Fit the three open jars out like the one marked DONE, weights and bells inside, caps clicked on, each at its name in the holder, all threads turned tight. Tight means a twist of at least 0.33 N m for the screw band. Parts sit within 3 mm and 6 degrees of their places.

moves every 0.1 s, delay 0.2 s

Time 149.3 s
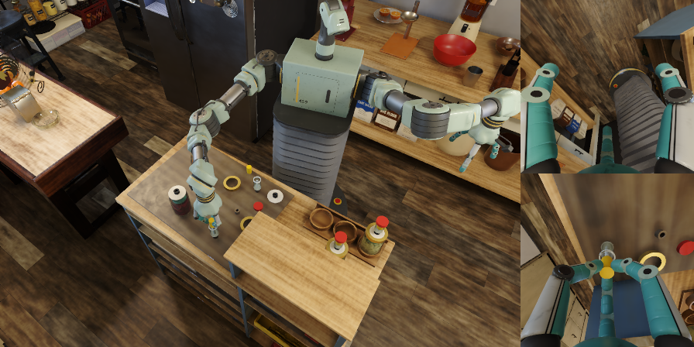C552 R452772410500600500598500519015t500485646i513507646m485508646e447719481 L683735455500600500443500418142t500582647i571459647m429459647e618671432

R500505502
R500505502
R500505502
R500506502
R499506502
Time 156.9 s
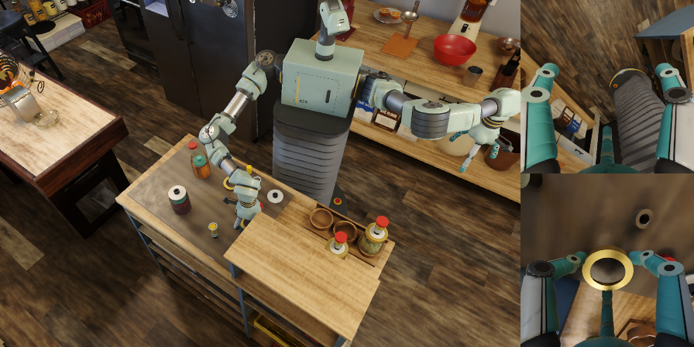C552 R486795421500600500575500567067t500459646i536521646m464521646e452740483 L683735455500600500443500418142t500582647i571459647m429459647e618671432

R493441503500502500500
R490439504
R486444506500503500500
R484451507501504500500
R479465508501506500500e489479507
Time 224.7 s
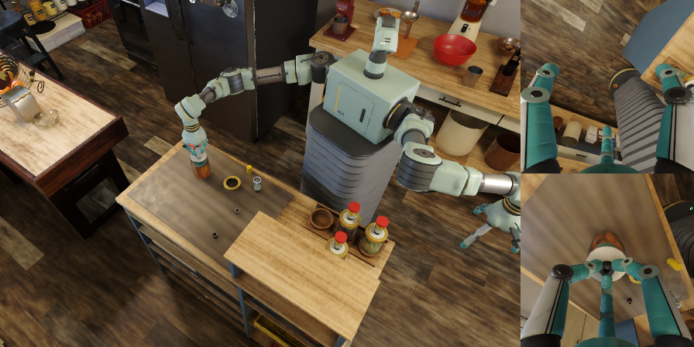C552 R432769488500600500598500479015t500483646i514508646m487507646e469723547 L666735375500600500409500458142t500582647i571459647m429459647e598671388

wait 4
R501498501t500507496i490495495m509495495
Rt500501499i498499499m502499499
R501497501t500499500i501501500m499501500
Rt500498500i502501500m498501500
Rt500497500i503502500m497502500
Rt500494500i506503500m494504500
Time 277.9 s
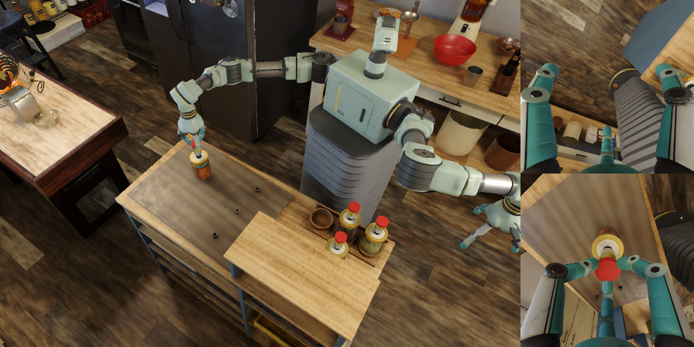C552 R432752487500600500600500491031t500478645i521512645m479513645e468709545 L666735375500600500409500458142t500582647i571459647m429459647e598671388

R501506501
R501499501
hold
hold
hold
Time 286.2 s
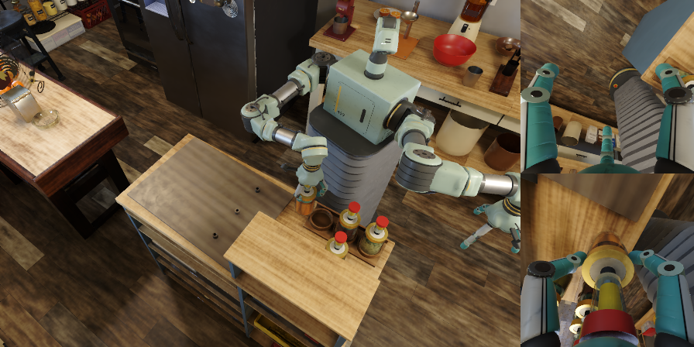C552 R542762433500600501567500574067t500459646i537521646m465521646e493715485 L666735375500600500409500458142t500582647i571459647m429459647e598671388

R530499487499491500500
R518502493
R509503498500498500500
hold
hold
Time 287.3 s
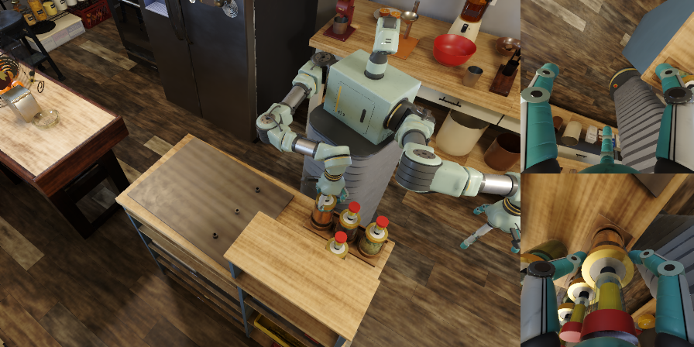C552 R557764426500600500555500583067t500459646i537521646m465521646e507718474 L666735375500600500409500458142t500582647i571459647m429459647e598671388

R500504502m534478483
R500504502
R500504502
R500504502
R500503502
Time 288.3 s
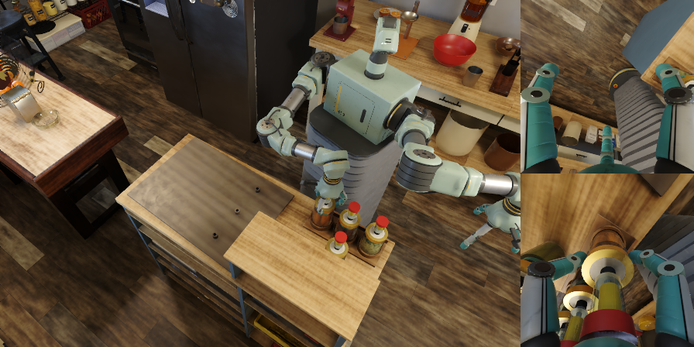C552 R557770426500600500555500583067t500459646i537521646m465520646e507723474 L666735375500600500409500458142t500582647i571459647m429459647e598671388

R500504502
R500504502
R500502501
hold
R500496502
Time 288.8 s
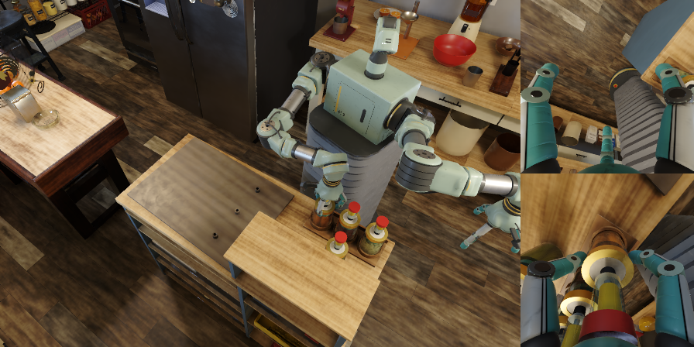C552 R557773426500600500555500583067t500459646i537521646m465520646e507726475 L666735375500600500409500458142t500582647i571459647m429459647e598671388

hold
hold
hold
hold
hold
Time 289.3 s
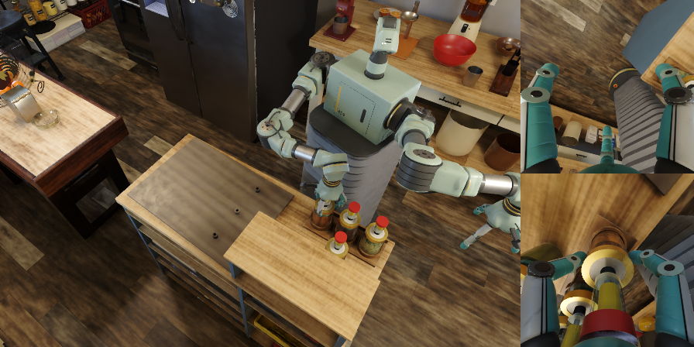C552 R557773426500600500555500583067t500459646i537521646m465520646e507726475 L666735375500600500409500458142t500582647i571459647m429459647e598671388

R500499502t500516496i481487494m518488494
R500498501t500501500i499500500m501500500
Rt500499500i501501500m499501500
Rt500498500i502501500m498501500
Rt500497500i503501500m498501500
Rt500493500i506503500m493504500
Rm493504500
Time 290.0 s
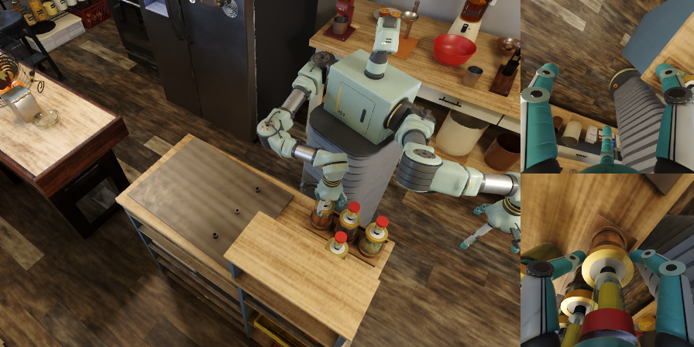C552 R557772426500600500555500583072t500456647i539523646m463522647e507725475 L666735375500600500409500458142t500582647i571459647m429459647e598671388

Rt500496500i502502500m495503500
Rm498501500
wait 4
R500498502
R500495502
R500490502
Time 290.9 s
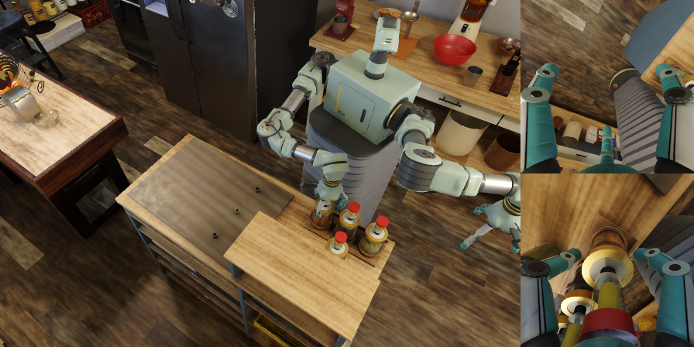C552 R557772426500600500555500583085t500449647i544526647m457526647e507725475 L666735375500600500409500458142t500582647i571459647m429459647e598671388

R501483502
R501475502
R501467501
R500458501
R500450501e501460496
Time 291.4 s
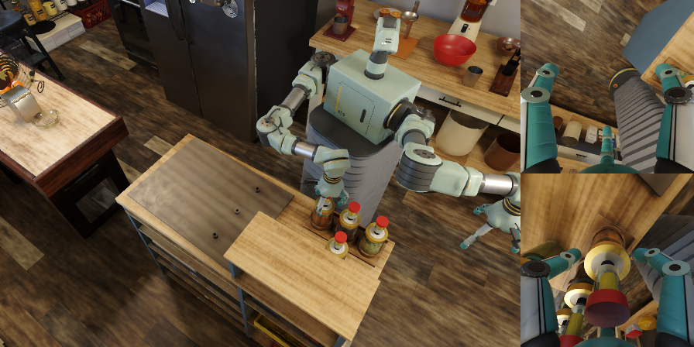C552 R557767426500600500555500583085t500449647i544526647m457526647e507721474 L666735375500600500409500458142t500582647i571459647m429459647e598671388

R500443502
R501441504
R503442506
R505449510
R507457514
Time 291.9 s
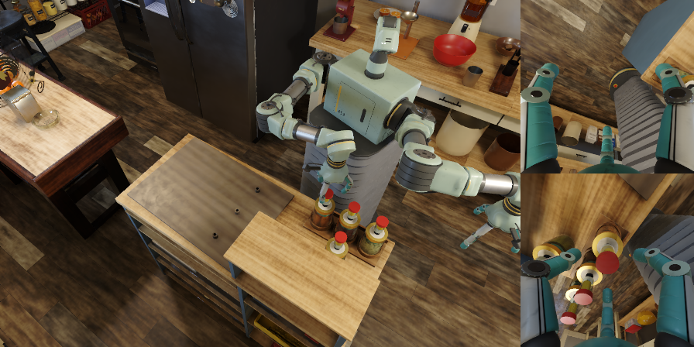C552 R557746426500600500555500583085t500449647i544526647m456526647e507703473 L666735375500600500409500458142t500582647i571459647m429459647e598671388

R509470519
R511482523
R512492524e498492504
R510496521e498499502
R507498516e499501501
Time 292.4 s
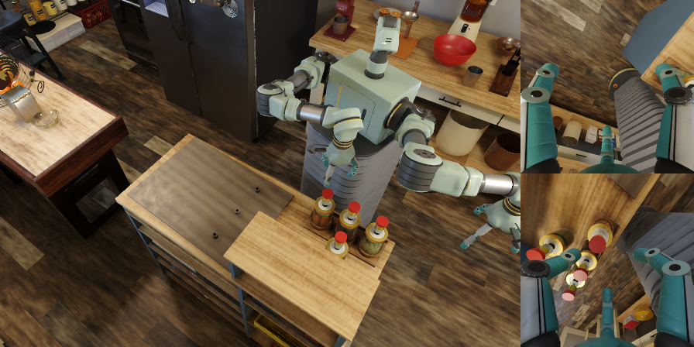C552 R560732432500600500555500583085t500449647i544526647m456526647e507687476 L666735375500600500409500458142t500582647i571459647m429459647e598671388

hold
hold
hold
R500499502
hold
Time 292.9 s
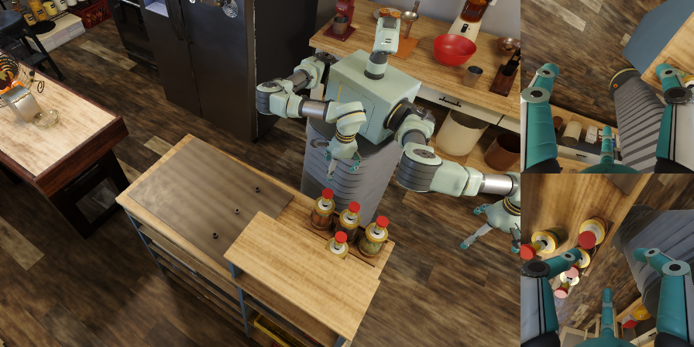C552 R562731437500600500555500583085t500449647i544526647m456526647e506686477 L666735375500600500409500458142t500582647i571459647m429459647e598671388

hold
hold
hold
R500499502
hold
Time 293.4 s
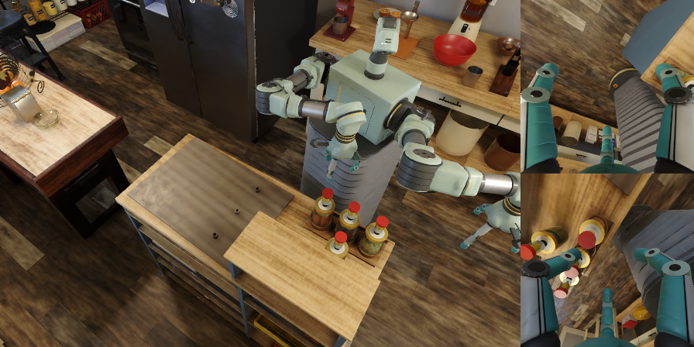C552 R562731437500600500555500583085t500449647i544526647m456526647e506686477 L666735375500600500409500458142t500582647i571459647m429459647e598671388

hold
hold
hold
hold
hold
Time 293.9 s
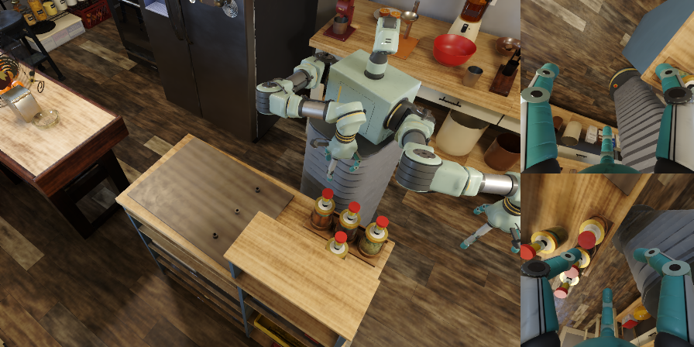C552 R562731437500600500555500583085t500449647i544526647m456526647e506686477 L666735375500600500409500458142t500582647i571459647m429459647e598671388

done
